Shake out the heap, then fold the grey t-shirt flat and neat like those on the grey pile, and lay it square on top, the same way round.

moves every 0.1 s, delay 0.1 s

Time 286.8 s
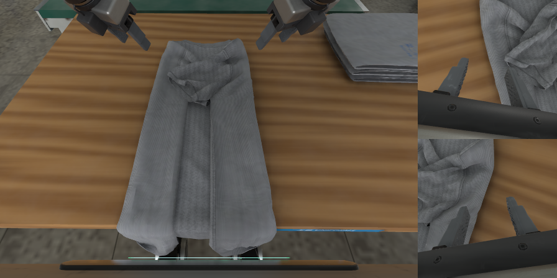C558 R538565364472587541585502553057e606516292 L461565363527587542586498448056e397514288 E500557

R499509543509490505500 L502509541508510494500
R498511543508490505500 L502510541508510494500
R498512544508490505500 L502512541508510495500
R498513543508491505500 L503513540508509495500
R498512535507492505500 L503512533507508496500e519516513
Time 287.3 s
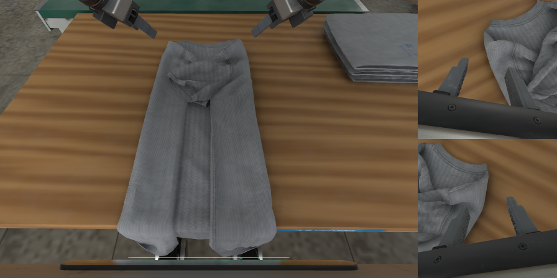C558 R538571388457577547574501567056e597526299 L461571385543577547575499433056e405525295 E500557

R498509525505494504500 L502509523505506497500
R499505513503497502500 L501504512503503498500
hold
hold
hold
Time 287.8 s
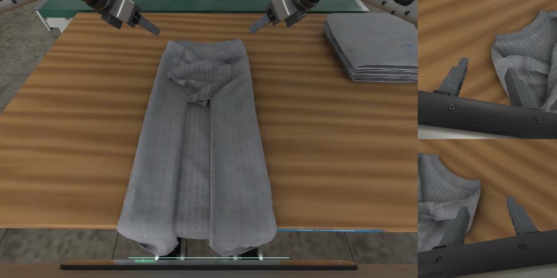C558 R537573394451573548570500571056e592530302 L462573392548574548571500429056e409528298 E500557

R497500496500502500462
R494500492500504500500
R490500487500506500500 L500500500
R488500483500507500500
R486501481500507500500
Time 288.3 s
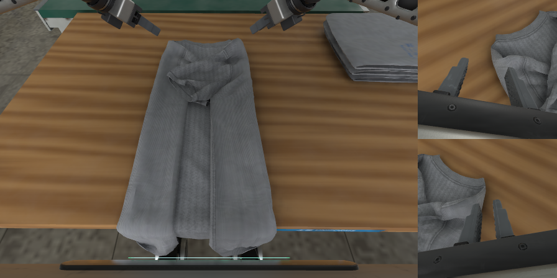C558 R533573389455573551576500566018e596528300 L462573392548574548571500429056e409528298 E500557

R487502482500508500500
R487502483500508500500
R487502484500508500500e501488499
R487503485500508500500e500492500
R487503485500507500500e497496502
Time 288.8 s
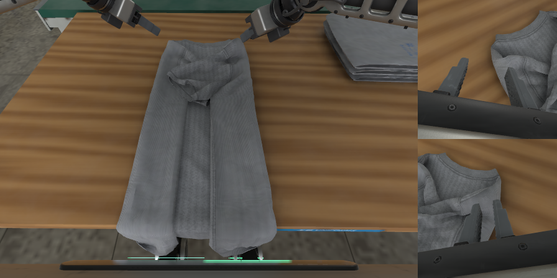C558 R527574380464573558584499554018e598523299 L462573391548574548571500429056e409528298 E500557

R487506483499505501500
R486510482
R486512484500500500500
R487515487
R491518494
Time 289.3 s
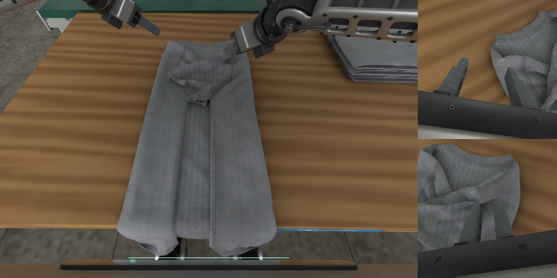C558 R519580372466573559586500551018e597525299 L462573392548574548571500429056e409528298 E500557

R495519501
R498516508
R500510513
R502505518
R504502522
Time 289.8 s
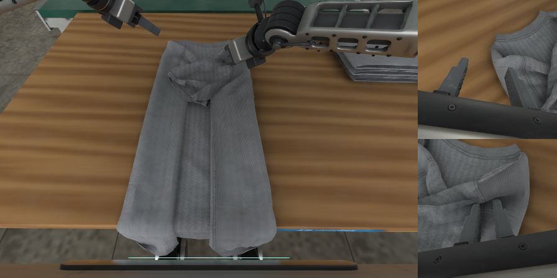C558 R518587377466573559586500551019e593529301 L462573392548574548571500429056e409528298 E500557

R505500524e488498506
R505500524
R506501525
R506502525
R507501523
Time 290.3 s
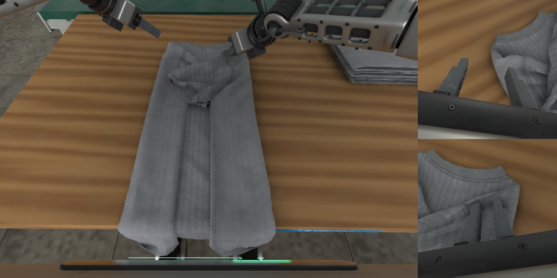C558 R521588390466573559586500551018e586531304 L462574392548574548571500429056e409528298 E500557

R508500519
R510497513500497500500
R511493507500494500500
R515488504500493500500
R516483503500492500500
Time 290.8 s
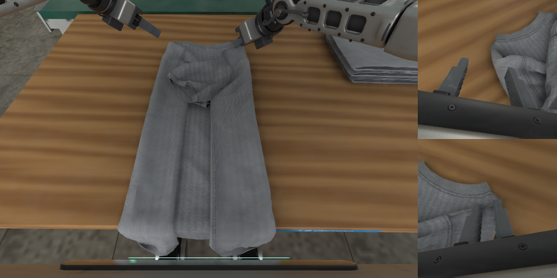C558 R527586396462573556582500557018e585533304 L462574392548574548571500429056e409528298 E500557

R517480502500491500500
R516481500501491500500
R516482498501492500500
R514484496500493500500
R512487496500495500500
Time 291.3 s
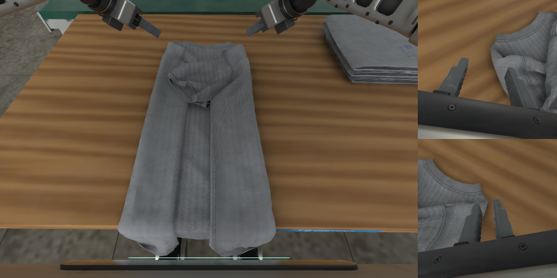C558 R535576396453573550573500568018e590531302 L462574392548574548571500429056e409528298 E500557

R508491496500496500500
R504495497
hold
hold
hold
R497503501499500500530 L504501502500500500492
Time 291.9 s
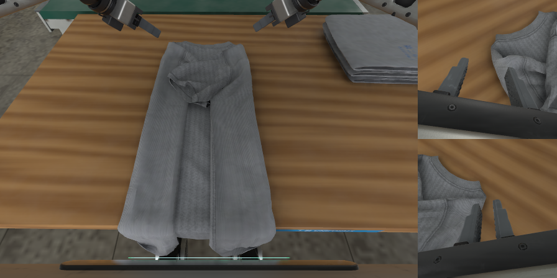C558 R538573394452573548571500571018e592530301 L462574392548574548571500429056e409528298 E500557

R493505503499500501500 L508503504
R489508504499500501500 L512507506499499499500
R487510504499501501500 L513509507499499498500
R486511504498501502500 L515510507499499498500
R488512504498501502500 L513510507499499498500
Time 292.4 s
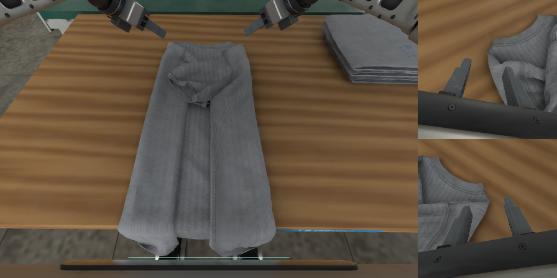C558 R533577396451573547571502570048e586533304 L467577394549573547571498430048e415531301 E500557

R490513503499501502500 L511512506498499498500
R491513503499501501500 L509513505499499498500
R493514503499501501500 L507513504499499499500
R493515502 L506514503
R496516502 L505515503
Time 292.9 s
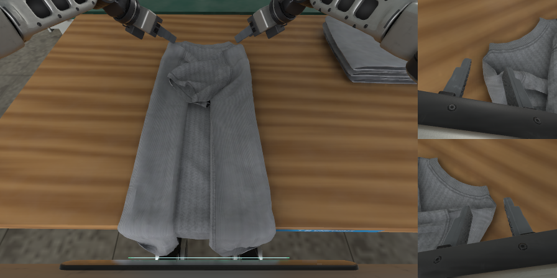C558 R528584398450573546572506569048e581537305 L472584397550573546573494432048e422535304 E500557

R496516502 L504516503
R498514502 L502514502
R499511501 L501511501
L500506500
hold
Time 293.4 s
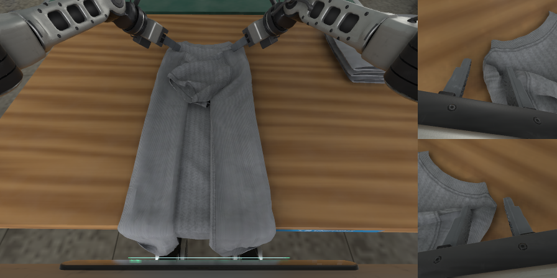C558 R526591399449573546572506569049e577540306 L474591398550573547573494432048e426539304 E500557

R500503500499500500500
hold
hold
L500502500500500500500
R499502499500500499460 L500502499500500500460
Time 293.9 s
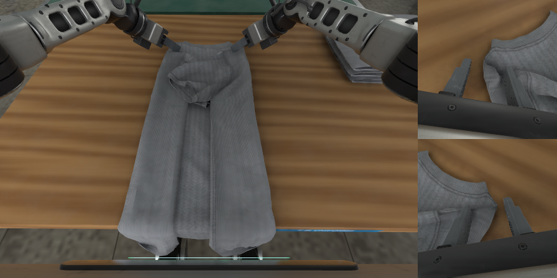C558 R526591399449573546572507569049e577540306 L474591398550573547573494432048e425539304 E500557

R498502498500500499460 L502502498500500500460
R499502498500500499469 L503502498500500500460
R499503498 L501502498500500501491
R498503497 L502502498500500501495
R498503497 L503502497499500501495
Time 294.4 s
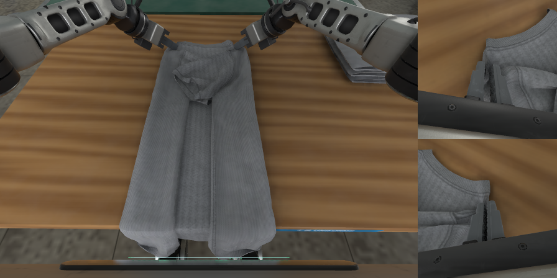C558 R525590397449573546572506569003e578540306 L475590397550572547573494432005e424539304 E500557

R497503497499500500500 L503502497
R497503496 L503502497
R497503496 L502502497500500500500
hold
L500502499500500500490
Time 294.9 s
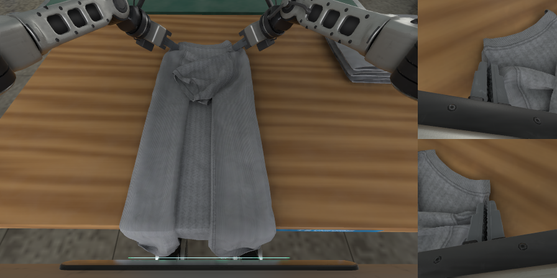C558 R524590396449573546572506569003e580540305 L476590396550573547573494432004e423538304 E500557

hold
L500502500
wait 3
R500499500500501500500 L500498501
R500494501501502500500 L500493501501499500500
R501487503503502500500 L499486503503498500500
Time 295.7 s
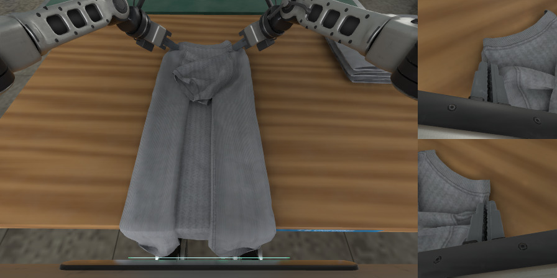C558 R524590396449573546572507569003e580539305 L476590396550573547573494432003e423538304 E500557

R501481504504503501500 L498481504505497499500
R501479504505503501500 L499479504505497499500
R501479503505504501500 L499479503504497499500e492486500
R502479503505504501500e509488500 L499480503504497499500
R501481504504503501500e506487499 L498481504504496499500
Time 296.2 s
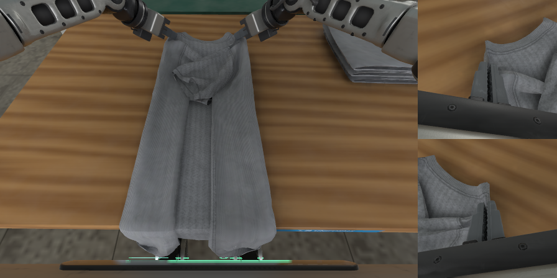C558 R524580398451568554576502565003e584535304 L476580397549568554576497435003e419533303 E500557

R501483504503502501500 L499484503504497500500
R500489502502502501500 L500489502503498500500
R501494501502502500500 L500494502
hold
R500500500500500500500
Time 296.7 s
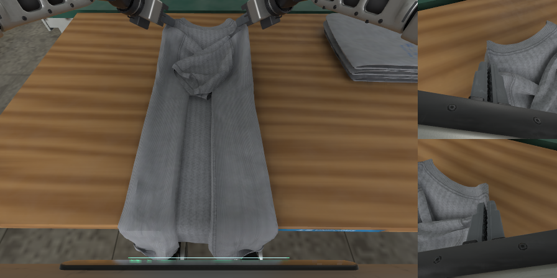C558 R524572399453565560579500562003e587529304 L475572399547565560579500439003e417528302 E500557

L500500500
hold
R500501500
hold
hold
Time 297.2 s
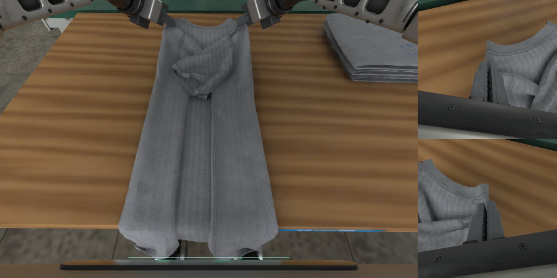C558 R524573399453565560579500562003e587529304 L476572399547565560579500439003e416528302 E500557

hold
hold
hold
hold
hold
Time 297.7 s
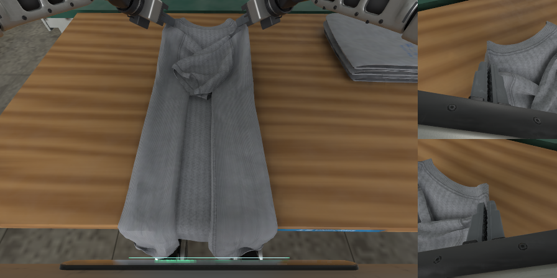C558 R524573399453565560579500562003e587529304 L475572399547565560579500439003e416528302 E500557

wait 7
R500497502501500500500 L499497502501500500500
R500494504502501501500 L499494504502500499500
R500490506503501502500 L499490506503499498500
R500488507503501503500 L499489507504499498500
R499487508504501503500 L498487508504499497500
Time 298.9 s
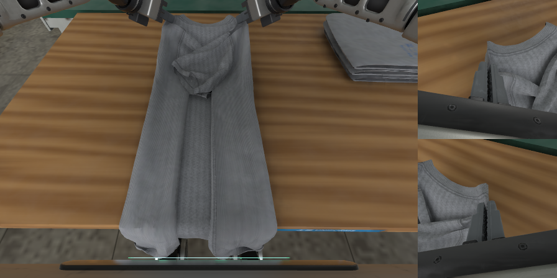C558 R524570401452562562579500561003e586529304 L475569400548562562579500439003e416528302 E500557

R499487509504501503500 L498486508504499497500
R499487509504501503500 L499487508504498497500
R500487508504501503500 L499486509504498497500
R499487508504501503500 L499486509504499497500
R499487508504501503500 L499487508504499497500
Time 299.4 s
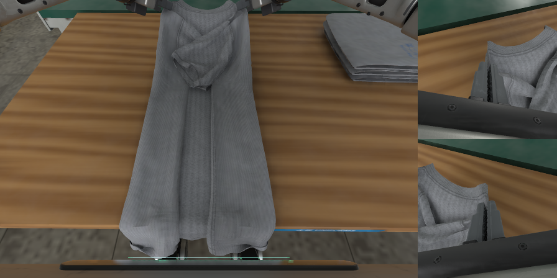C558 R524563405450554567580500560003e585529305 L474562405549555568581500441003e417528302 E500557

R499489506503501502500 L499490506504499498500
R500492504502501501500 L500493504
L500496503501500499500
R500499501
hold
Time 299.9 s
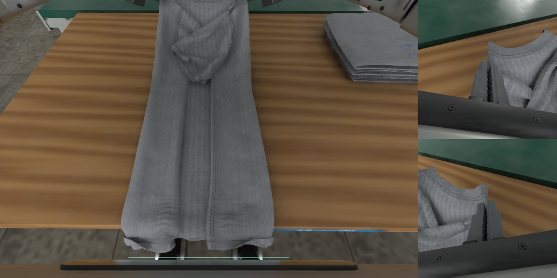C558 R524558407449551570581500559003e585529305 L474558407551550570581500442003e418528303 E500557

hold
hold
hold
hold
hold
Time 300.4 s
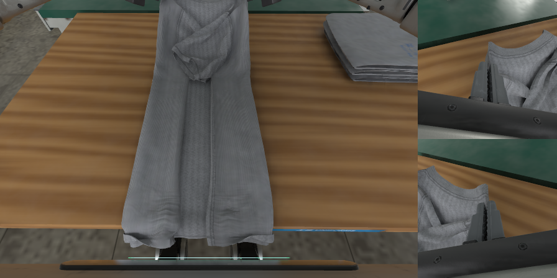C558 R524558407449551570581500559003e584529305 L474558407551550570581500442003e418528303 E500557

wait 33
R500494497499498499500 L499495496499501502500
R500487492498497498500 L499488492498503503500
R499480487497495497500 L498481487496506503500
R498477483496493496500 L498478483495507504500
R498478482495492496500 L498479481495508505500e492482495
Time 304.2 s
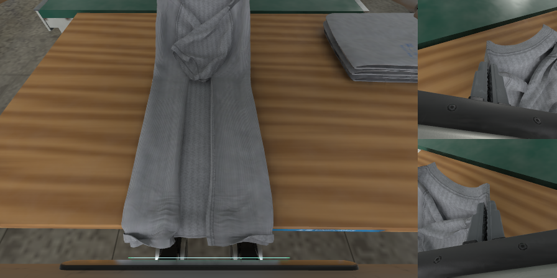C558 R523553404447555565577499564003e586526304 L474552403553555565578500437003e416525302 E500557

R499480481495492496500 L499481481495508505500
R499484481495491496500 L499484482495508505500
R499487482496491496500 L501487482496509504500
R500488482496491495500 L501488481497510504500
R500489481496491495500 L500489481497509504500
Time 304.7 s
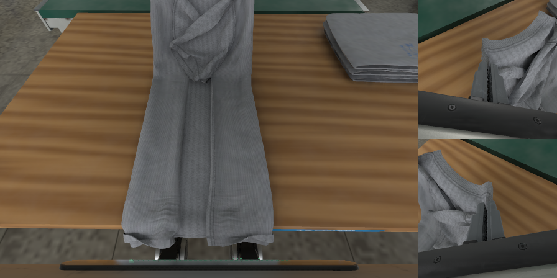C558 R523543392442565550565499576003e589519303 L474543392557565550565501424003e412518300 E500557

R500489481497490496500 L499490481496509505500
R500491481497490496500 L500491482496509505500
R500493482497491496500 L501493482497510504500
R500495482497491495500 L501495482497509504500
R500498485497493496500 L500497485497507504500
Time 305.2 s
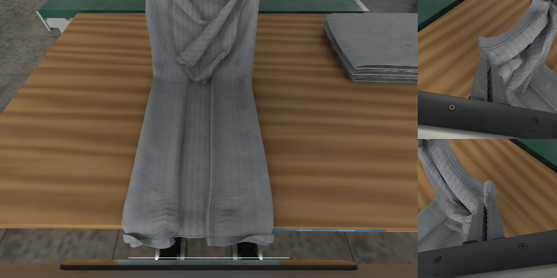C558 R523538383440572536551499586003e591515302 L473539382559572536552501415003e411515299 E500557

R501499489498495498500 L500499489498506503500
R501500494499497499500 L500500494
hold
hold
hold
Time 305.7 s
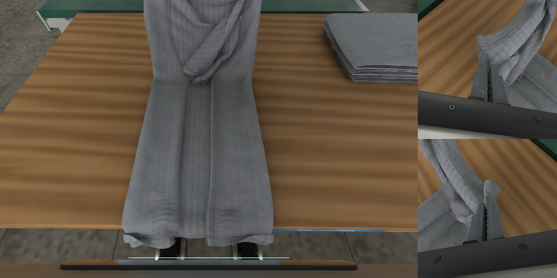C558 R523538379440574532547500589003e591515301 L474538379559575532548500412003e411514298 E500557

hold
B497500500
B490500500
B478500500
B466500500
B456500500
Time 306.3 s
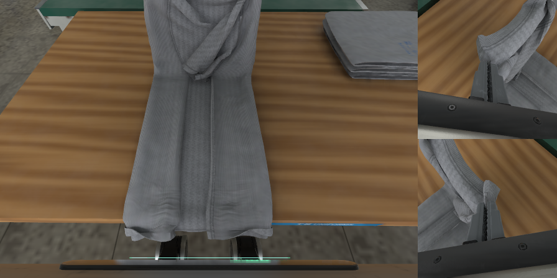C558 R523538379440574531547500589003e591515299 L474539379559575532548500412003e411514296 E500557

B448500500
B442500499
B437500499
B434500500
B433500500
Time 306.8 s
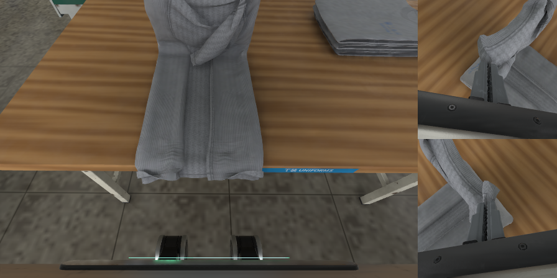C558 R523538380440574532547500588003e591515298 L474538379558575532548500412003e411514295 E500557

B435500500
B439500500
B444500500
B452500500
B461500500
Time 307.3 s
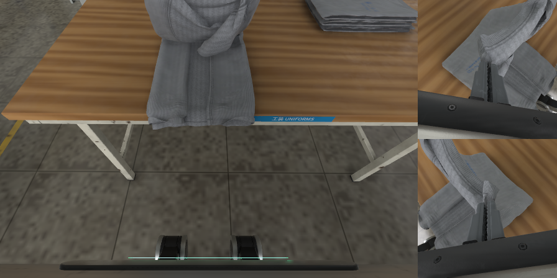C558 R523538380440574532547500588003e591515299 L474538379558574532548501412003e411514296 E500557

B471500500
B482500500
hold
hold
B500500500
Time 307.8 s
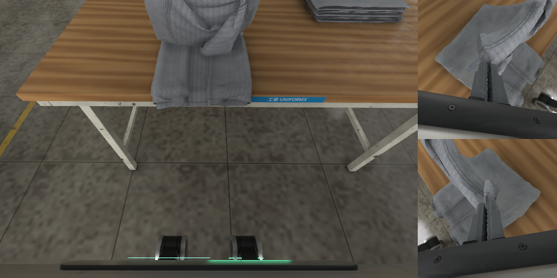C558 R523538380440574532547500588003e591515302 L474538379558574532548501412003e411514299 E500557

hold
hold
hold
hold
hold
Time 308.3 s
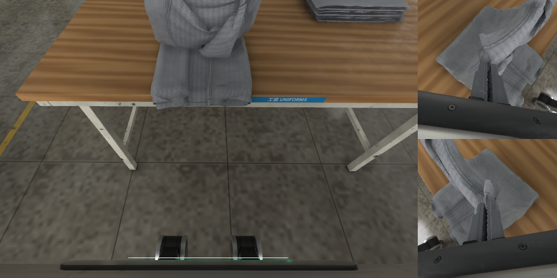C558 R523538380440574532547500588003e591515301 L474538379558575532548500412003e411514298 E500557

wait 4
E500498
E500482
E500456
E500433
E500427
E500445
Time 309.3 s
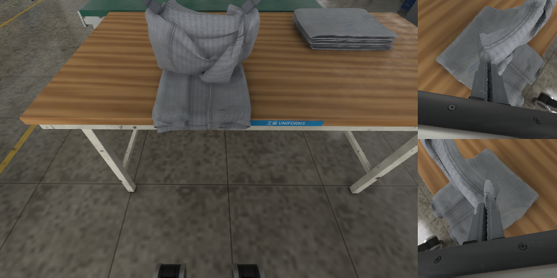C547 R523542377440574532547500588003e591518299 L474542376558575532548500412003e411518295 E500546

hold
hold
hold
hold
hold
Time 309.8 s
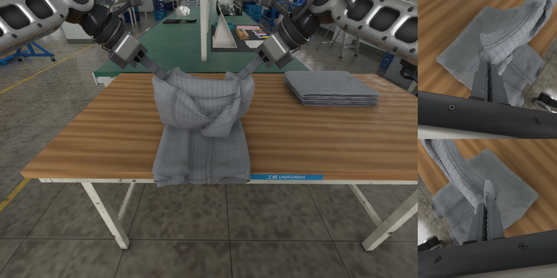C539 R523545375440574532547500588003e591522297 L474545375559575532548500412003e411521294 E500538

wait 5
R500502496500498499500 L500502496500502501500
R500504492500496499500 L500504492500504501500
R499508488499494498500 L499507488499506502500
R499510485498492497500 L499510485499508502500
R499511484499491497500 L500511484499509503500
R499512484499490497500 L499512483499509503500
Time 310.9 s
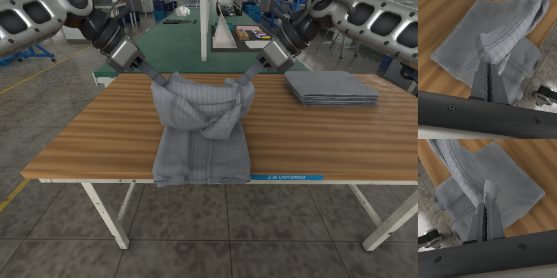C539 R523549369440576525538499593003e593523296 L474549369559576526539501408003e408523292 E500538

R500512484499490497500 L499512483499509503500
R500512484498491497500 L499513484498509502500
R500513484498491497500 L500513484498509502500
R500514484499491497500 L500513485499509503500
R500514484499491497500 L499514485499509503500
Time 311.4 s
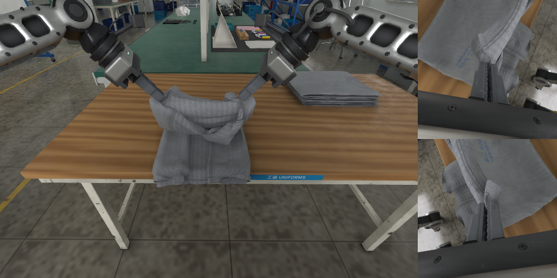C539 R523555361441580513521500598003e595526295 L473555360559580514523500403003e406526291 E500538

R500514485499491497500 L500514485499509503500
R500515486500490497500 L500515485500510503500e496503497
R501516486500490497500 L499515485500510503500e496502497
R501516485500491497500 L499516485500509503500e496502497
R500517485500491497500 L500517486500509503500e498505499
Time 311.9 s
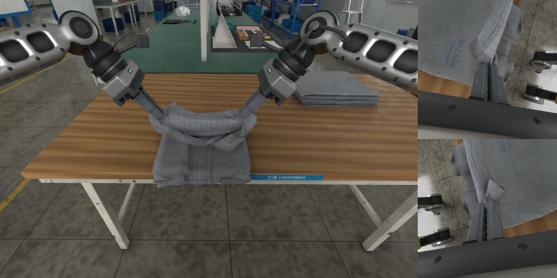C539 R523563354444583504506499600003e596528295 L473563353556583505508501400003e404528290 E500538

R501517486500491497500 L500516486500509503500
R501517487500491497500 L499517487500509503500
R501518487500491497500 L499519487500509503500
R501519488500491497500 L499519488500510503500
R501519488500491497500 L499519488500510503500
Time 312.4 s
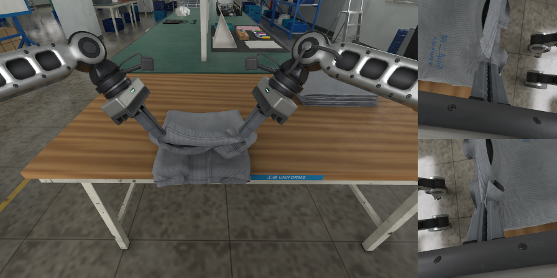C539 R523573346449586494488499599003e598533294 L473573345551586495489501401003e403532289 E500538

R500519489500491497500 L500519489500509503500
R500521490500491497500 L500520490500509503500
R501522490501491497500 L499522490500509503500
R501523491501491497500 L499523491501509503500
R501522492501491497500 L500522492501509503500e503504502
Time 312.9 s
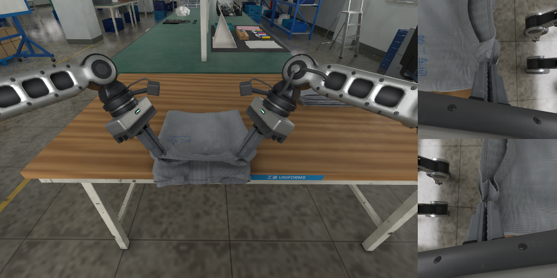C539 R523583340455588487473500596003e597536294 L473583340546588488474500403003e403535290 E500538

R500518494500492498500 L500518494501507502500
R500513495500495498500 L500513496500505502500
R500507497500497499500 L500508497
hold
R500500500500500500500 L499500500
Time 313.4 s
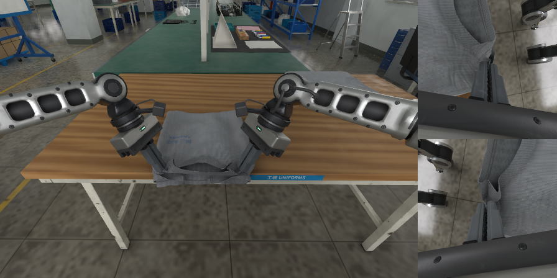C539 R524591337460590483462500592003e596539295 L473591337541590484463500407003e405537290 E500538

hold
hold
hold
hold
L500500500
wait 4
R501504501 L499504501501501500500
R502508502 L499508502
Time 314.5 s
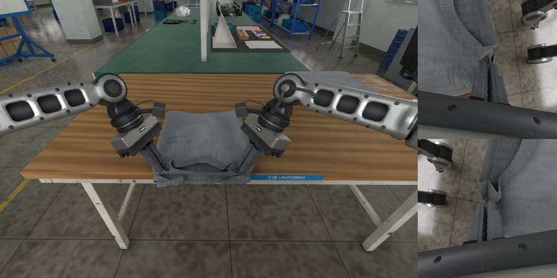C539 R524592338460590483462500592003e596539295 L473592337541590484463500407003e405538290 E500538

R501507502 L499507501
hold
hold
hold
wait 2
R500500500500500500521 L500500500500500500521
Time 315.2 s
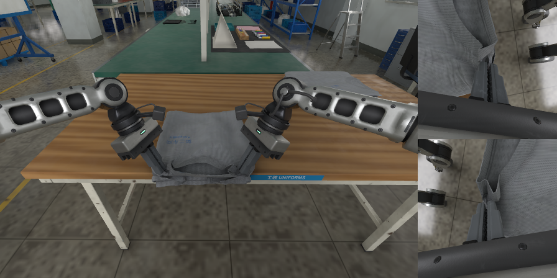C539 R524594338459590483462500592003e595540295 L472594337541590484463501407003e405538290 E500538

hold
hold
R500500500
hold
hold
hold
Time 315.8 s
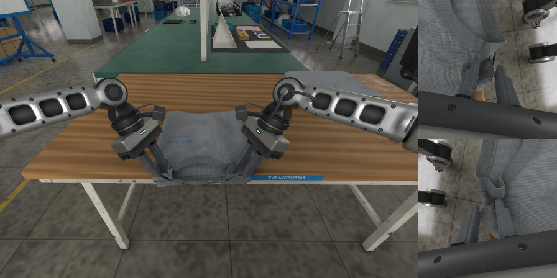C539 R524594338459590483462500592024e596540295 L472594337541590484463501407024e405538290 E500538

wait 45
R500500499
R500501496500501500500 L500500497500499500500
R499501493500502500500 L500501493499498500500
R499501488500503500500 L501502488499496499500
R499502485501505500500 L502502485500495499500
R499502484500505500500 L501502484500495500500
